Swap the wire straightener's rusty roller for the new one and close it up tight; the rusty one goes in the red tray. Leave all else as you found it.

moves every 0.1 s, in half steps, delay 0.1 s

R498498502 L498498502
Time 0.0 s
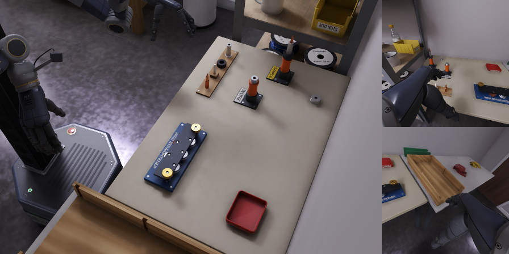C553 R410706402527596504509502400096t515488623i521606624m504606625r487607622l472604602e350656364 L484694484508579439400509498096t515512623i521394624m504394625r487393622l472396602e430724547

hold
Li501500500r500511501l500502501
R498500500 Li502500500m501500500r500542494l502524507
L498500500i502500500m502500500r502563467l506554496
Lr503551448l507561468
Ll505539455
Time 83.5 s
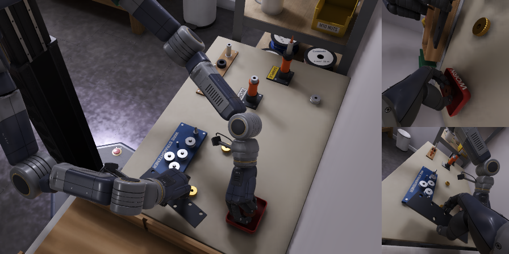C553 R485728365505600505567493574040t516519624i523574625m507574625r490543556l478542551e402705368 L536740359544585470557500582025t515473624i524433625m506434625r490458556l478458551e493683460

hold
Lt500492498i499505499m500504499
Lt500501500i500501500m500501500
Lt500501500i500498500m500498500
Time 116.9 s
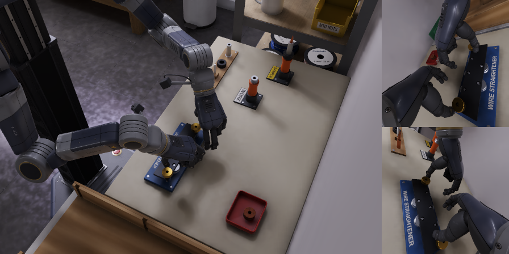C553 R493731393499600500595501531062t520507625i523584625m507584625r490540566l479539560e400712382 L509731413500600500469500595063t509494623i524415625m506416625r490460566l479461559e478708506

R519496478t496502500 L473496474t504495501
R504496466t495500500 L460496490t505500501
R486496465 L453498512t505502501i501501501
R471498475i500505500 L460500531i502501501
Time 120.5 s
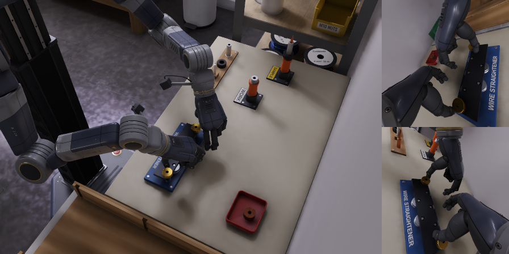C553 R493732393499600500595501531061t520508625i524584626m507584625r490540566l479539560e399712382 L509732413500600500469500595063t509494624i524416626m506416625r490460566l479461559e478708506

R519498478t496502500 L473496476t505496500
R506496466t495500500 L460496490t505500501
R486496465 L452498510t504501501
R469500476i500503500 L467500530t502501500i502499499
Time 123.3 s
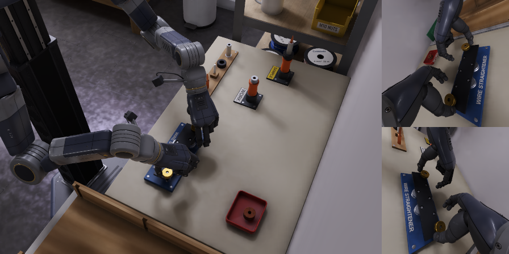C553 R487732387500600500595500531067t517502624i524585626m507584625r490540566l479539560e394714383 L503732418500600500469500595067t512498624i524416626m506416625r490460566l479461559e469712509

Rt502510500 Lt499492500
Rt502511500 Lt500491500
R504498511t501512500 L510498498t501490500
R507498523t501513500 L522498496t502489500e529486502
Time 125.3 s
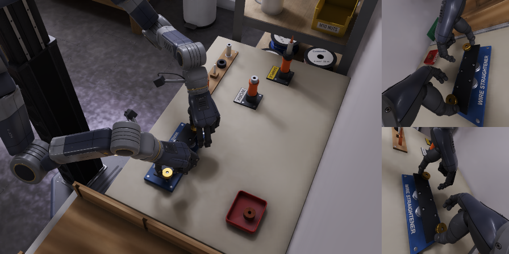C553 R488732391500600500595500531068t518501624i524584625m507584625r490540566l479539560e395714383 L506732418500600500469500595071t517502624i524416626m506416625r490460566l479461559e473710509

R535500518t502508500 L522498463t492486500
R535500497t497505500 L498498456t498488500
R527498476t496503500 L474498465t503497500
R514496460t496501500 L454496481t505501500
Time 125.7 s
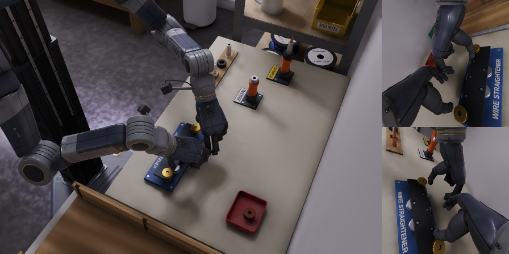C553 R496732391499600500595501531059t517509624i524582625m507584625r490540566l479539560e401711380 L508732410500600500468500595057t510487624i523415626m506416625r490460566l479461559e479707504

R495496455 L443498503t505503500
R475498463i499506500 L447498525
R459500482i500502500 L479498540e467514526
R460498503 L500500539e479506523
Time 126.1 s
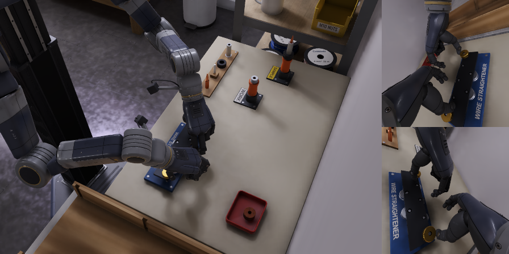C553 R492732383500600500595500531059t514510624i523585625m507584625r490540566l479539560e398712380 L499732413500600499469501595059t515490624i524416626m506416625r490460566l479461559e471711507

R471500518t501499501 L516500530
R480500525t504498501 L523498521t498502500
R490500534t506499501 L523500521t494503500
R500500539t508502501 L519500527t490503500
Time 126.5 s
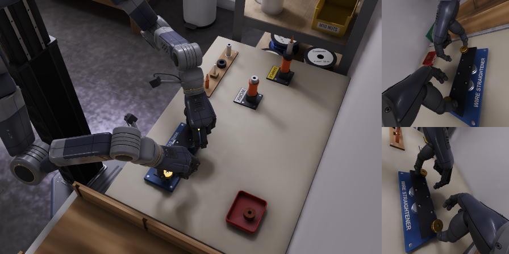C553 R487732386500600500595500531064t508506624i524585625m507584625r490540566l479539560e394714383 L502732417500600500469500595058t524489624i524416626m506416625r490460566l479461559e469711509

R512500542t511504501 L512500532t487503500
R526500544t514508501e517492489 L502500527t488500500
R535498536t518514502 L495500519t498499500
R546496514t512522501 Lt503499500
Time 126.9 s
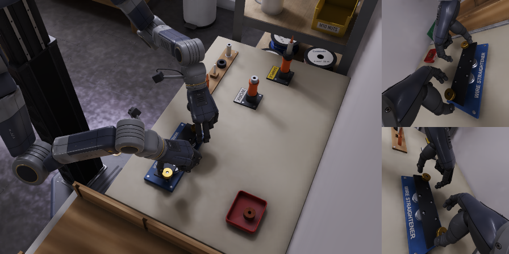C553 R491732393500600500595500531066t520503625i524585625m507584625r490540566l479539560e398713382 L502732423500600500469500595061t511492624i524416626m506416625r490460566l479461559e465713511

R538498481t501512499
R520498458t495501500 Lt503499500
R494498453t493496500
R468498463
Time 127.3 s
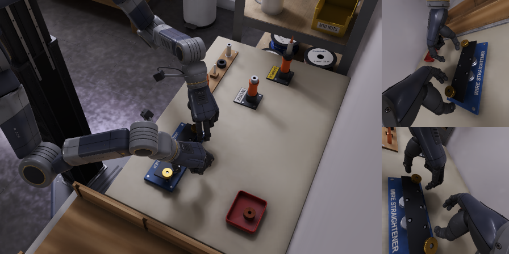C553 R496732386499600500595501531057t518512624i524585625m507584625r490540566l479539560e401710378 L503732423500600500469500595060t515491624i524416626m506416625r490460566l479461559e465713512

R457498483
R458498503
R471500518t501498500
R480500527t504497500
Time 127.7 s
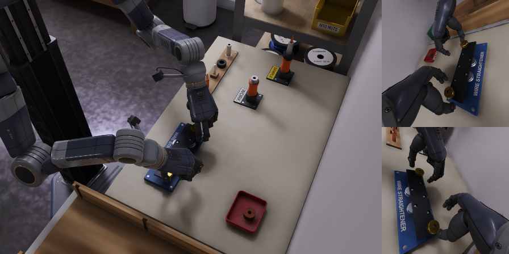C553 R488732384500600500595500531058t509511624i524585625m507584625r490540566l479539560e395713381 L503732423500600500469500595060t515491624i524416626m506416625r490460566l479461559e465713511

R480500527t507497501
R474500521t511498501
R475498512t513501501
R478498500t506502500
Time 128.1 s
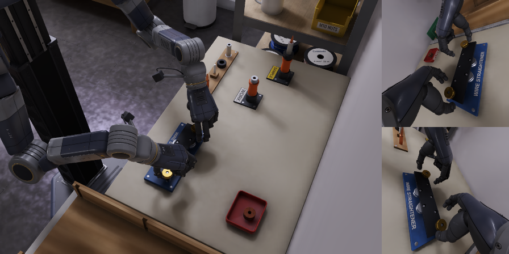C553 R484732387500600500595500531062t517508624i524585625m507584625r490540566l479539560e392715385 L503732423500600500469500595060t515491624i524416626m506416625r490460566l479461559e465713511

R485500495t499502500
hold
Rt497501500
hold
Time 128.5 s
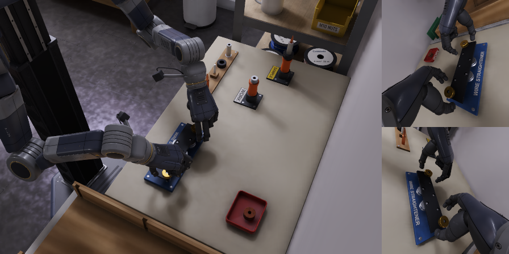C553 R482732387500600500595500531060t516509624i524585625m507584625r490540566l479539560e391715386 L503732423500600500469500595060t515491624i524416626m506416625r490460566l479461559e465713511

Rt499500500
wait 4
R496498495t500505500i500495500m499495500 L495498504t500495500i500504500m500505500
R493498492500496500500 L491498506500498500500
R493496492500484500500t500505500i500495500m500495500 L490498506500486500500t500495500i500505500m500505500
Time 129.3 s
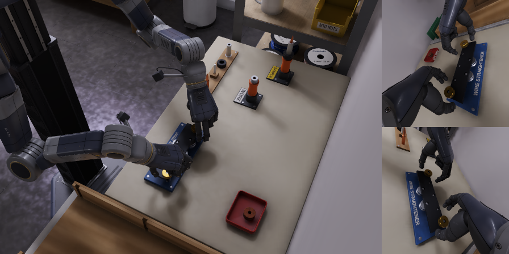C553 R482732386500600500595500531056t515511624i524582625m506582625r490540566l479539560e391715386 L502732423500600500469500595056t515489624i524418626m506418625r490460566l479461559e464713511

R493498494500472500500t500504500i500495500m500495500 L491498506500470500500t500496500i500505500m500505500
R496498495500466500500t500504500i500495500m500495500 L494498502500464500500t500496500i500505500m500505500
R497500497500460500500t500504500i500495500m500495500 L496498501502460499500t500496500i500506500m500505500
R498500501500444500500t500504500i500495500m500495500 L498500501502442499500t500496500i500506500m500505500
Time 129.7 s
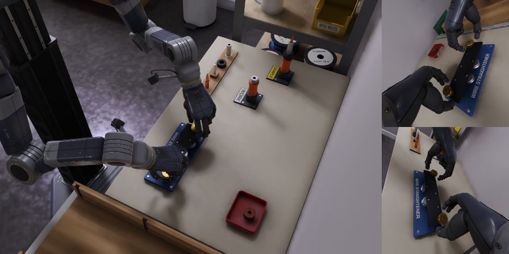C553 R481731385500600500586500551044t515517624i524576625m506575625r490540566l479539560e393713380 L501732424500600500449500586044t515484624i524424626m506424625r490460566l479461559e457716508

R499500503500430500500t499504500i500495500m500495500 L498500501500422500500t500496500i500506500m500505500e487508473
R498498501500422500500t499504500i500495500m500495500 L498498501500412500500t500496500i500506500m500505500
R498498501500426500500t500504500i500495500m500495500 L498498501499416498500t500496500i500506500m500505500
R500498500500454500500t500504500i500495500m500495500 L500498500499448498500t500496500i500506500m500505500
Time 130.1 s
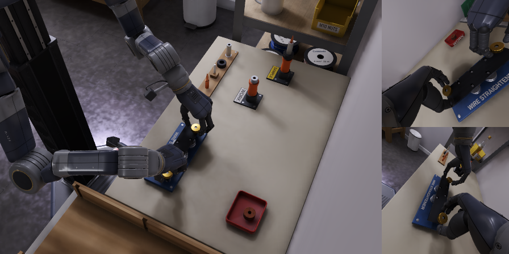C553 R481731385500600500548500588033t515521624i524570625m506569625r490540566l479539560e403705370 L501732424499600500410499544033t515479624i524431626m506431625r490460566l479461559e458717502

Rt500505500i500495500m500495500 L501498502499480498500t500496500i500506500m500505500
Rt500505500i500495500m500495500 Lt500496500i500507500m500506500
Rt500505500i500501500m500495500 Lt500495500i500502500m500503500
Rt500501500i500499500m500499500 Lt500495500i499501499m500500499
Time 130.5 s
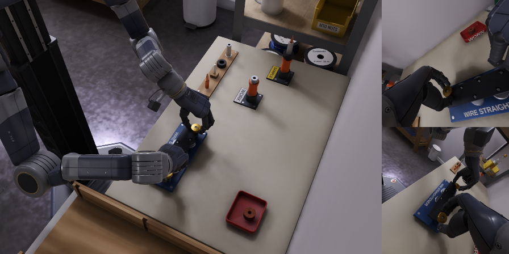C553 R481731385500600500536500593024t515526625i524566626m506564626r490540566l479539560e404704369 L501732424501600500404501529024t515475625i525436627m506435626r490460566l479461559e459716500

R496500501500504500500t501514496i499492498m500494497r500500498l500501499 L496500501501504502500t500493499i498508498m500505498
R496500501500520500500t503524492i498487496m500489495r500500497l500500497e484508504 L496500501501516502500t501481494i498515495m499512495r500499498l500500498
R496500501500542500500t503525492i498487496m500488495l501500497 L496500501500532500500t503469488i497521493m499519492r500500497
R496500501500566500500t505527490i498486495m499487494r500500497l501500497 L496500501500552500500t503466486i496521492m499518492l501500497e476504522
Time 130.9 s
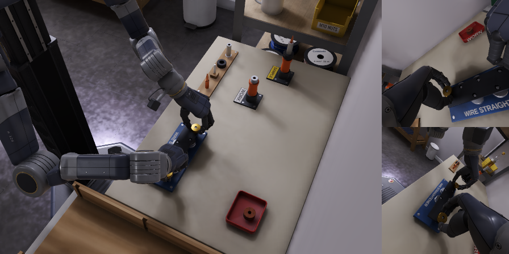C553 R481732385500600500546500589021t513528624i524565625m506564625r490540564l479539558e400707371 L501732424500600500407500536021t516473625i525437626m506436625r490460565l479461558e457717502

R496498501500586500500t507528489m499486493r500500497l501501497 L496498501500566500500t503466486i495522492m499518492r500500497
R499498503499596498500t509531488i497485495m499484493 L496498501500572500500r500500497l501499498
R501498502499598498500t511532487i497485495m499483492r500500497l500500498 L497500503500572500500r500500497l500500498e518490529
R500498500500598500500t513532487l500500498 L497500503500574500500i498523491r500500497l500500498
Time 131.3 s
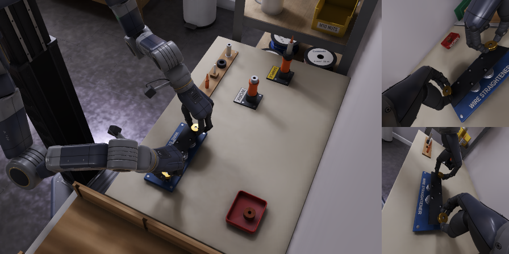C553 R481732385500600500586500551019t509529623i525563625m507564625r490540561l479540555e392713381 L501732424500600500429500571020t516472624i523437626m504437625r490460562l479461556e455717506

R500498500500598500500r500501497l500500498 L499500503500574500500
R499498498500598500500t517532486l500501498 L498500501498574501500t500467486r500499497l500499498
R499498496498598501500t520532486m500482491 L498498501498572501500
R500498504500596500500i496485494m500485493r499501499l500501499 L497498503500572500500
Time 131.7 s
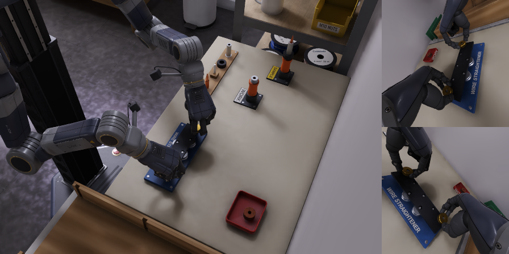C553 R481732384500600501596501472015t505532622i525563625m505562624r490541558l479540552e388718394 L501732424500600500483500599018t520471624i526439626m504438625r490460558l479460553e469711513

R500498511500594500500t520529488i496483493m500489495l500501499 L497498503500572500500t495467486i494520492r499499499l500499499
R501496514500580500500 L499498503498562501500
R507494517499562498500t511527489i497481494m499492497r500501499 L501498504498546501500t492467486i495517493r500499499l500499499
R508494516500534500500 L501498504498526501500
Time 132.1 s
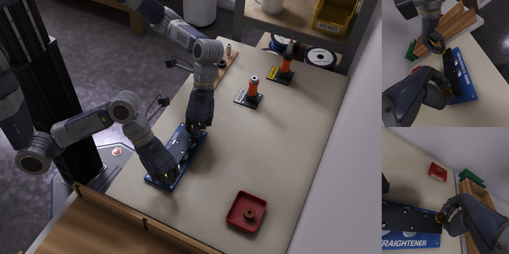C553 R479732383500600500559500419003t506539621i524563625m506552620r490541557l478541551e396716392 L500732424500600500531500595015t523471624i524442625m503439625r490459557l478459552e481704513

Rt513525489i496480494m500493498r500502499 Lt490467486i497515494r500498499
R508500516501500502500t514523490i496480493m500490497
R506504515i496480492m500488495 Lt488468485m502516492
Rt513522490i497479492
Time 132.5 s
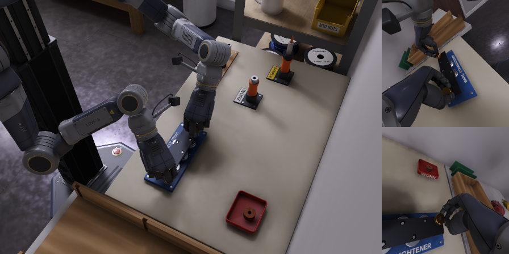C553 R480731383500600499550499413000t505544619i524561626m505554622r490543556l478541551e398715391 L500732424500600500538500593014t523470624i524443625m504439625r490457556l478458551e482703513

Lt494476491i498511496m501513495
Rt512511496i498488495m500497498r500499502l500499501 Lt496492498i499504499m499505498
Rt509488503i498505499m501513502r500499504l501498506 Lt500501500i500499500m498500500
Rt506472505i500516500m501524503r500496507l501498505 Lt500502500i500498500m499499500
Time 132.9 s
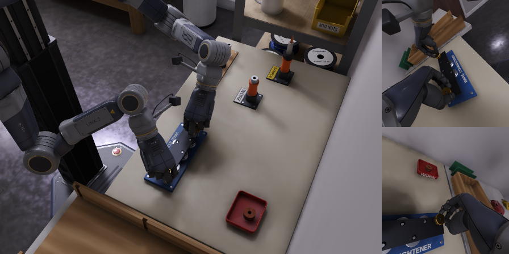C553 R480731383500600499550499413000t505544619i526560626m505554622r490543557l478541552e399715391 L500732424500600500538500593017t523471624i524442626m505437626r490457556l478458551e482703513

Rt510468505i501519499r500498507 Lt500502500i500497500m499497500
Rt514465505i499516500m501514501r500499505l500500502 Lt499503500i499497500m499497500
Rt515470502i498506500r500501503l500500502 Lt495511500i499485499m500488499r500502503l501502502
Rt505492500i498501500r500500502 Lt494513500i499479498m501485499r500503504l501503503
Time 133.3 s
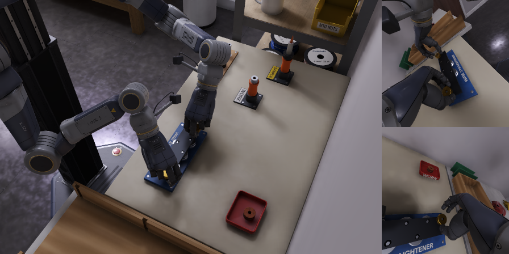C553 R481731385500600500551500414051t515512624i525580625m506578625r490540565l479539557e399715391 L501732424500600500538501593025t523474624i525436626m503433626r490457556l478458551e482703513

Rt499504500l500500502 Lt494510500i499479498m502489500r500501505l500502505
R496498500t496508501 Lt496504500i500493500m502495500r500501503
Lt497501500i500502501r500500502l500500503
Rt499503500 Lm501500500r500500502
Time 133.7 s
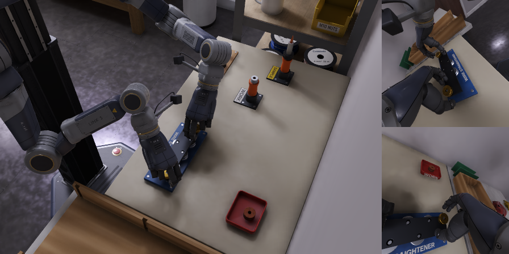C553 R481731385500600500551500414052t516512624i524579625m506579625r490540566l478539559e399715391 L501732424500600500537500593052t517486624i524417625m506421625r490459561l478461556e482703513

Lr500500502l501500502
R498498501 L498498501r500500502
R498494501 L498494501r500500502l501500502
R496480500499498498500e506496489 L496480501499500498500r500500502
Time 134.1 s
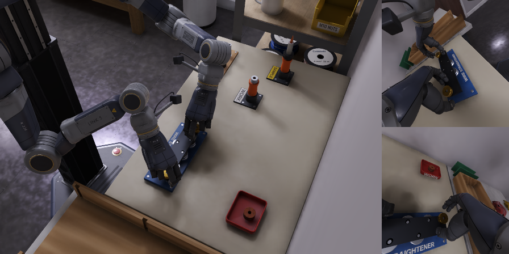C553 R481731385500600500551500414050t515514624i524579625m506579625r490540566l478539559e399715391 L501731424500600500537500593050t516486624i524420625m506421625r490459564l479461558e482703513

R493468498499496496500 L493468505497498497500r500500502l500500501
R480462497495490487500 L489460517490490491500e482506524
R468458495493484477500 L485458527483484483500
R460454496489482472500 L481456533479482480500
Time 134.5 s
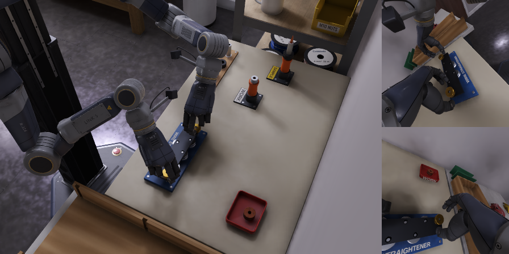C553 R479725384507600498556494417050t515514624i524579625m506579625r490540566l478539559e393717393 L500725426505600494533504594050t515486624i524420625m506421625r490460566l479461560e477705518

R459452494486480471500 L479454534477480481500
R461454494486480471500 L482454535476480482500
R465458492487482473500 L483458533476482483500
R473468496488486479500 L486468525480486488500
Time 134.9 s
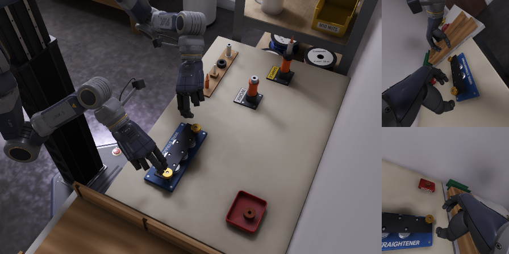C553 R471714383529595491564474428050t515514624i524579625m506579625r490540566l478539559e374719411 L497714433522595478520517596050t515486624i524420625m506421625r490459566l479461560e454714519

R480478497490490487500 L491478516486490492500e425522461
R486482497494492490500 L503470507487492490500e439522425
R486484497496494489500 L506466504487494488500e433520382
R484484498494494490500 L489486515491494495500e416508368
